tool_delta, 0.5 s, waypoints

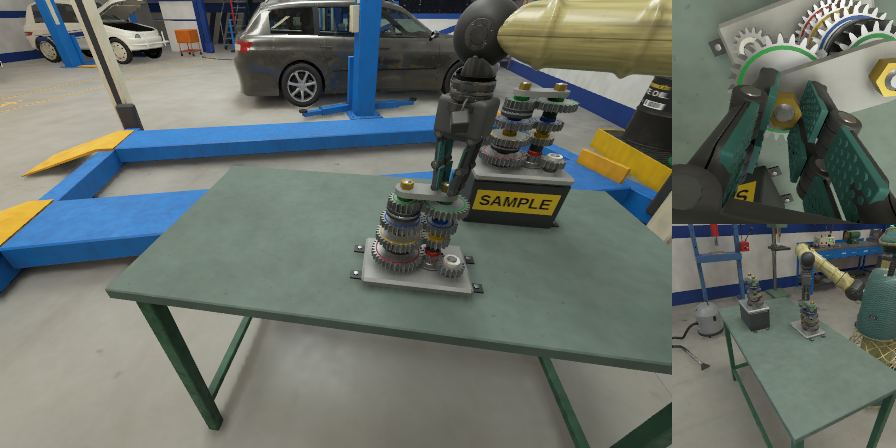R 210 255 501, -1 100 0, -72 0 70, 19. Base. Head -11 35. Camera 481, 0 58 82, 100 0 0

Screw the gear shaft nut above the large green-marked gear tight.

R499500500500500502521 B500500500
